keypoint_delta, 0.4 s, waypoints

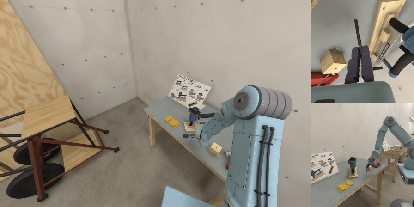R 307 660 443, 16 85 49, -31 -43 85, 5. Camera 1582, 0 63 78, 100 0 0

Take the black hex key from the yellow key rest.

R546487437549484495539500484
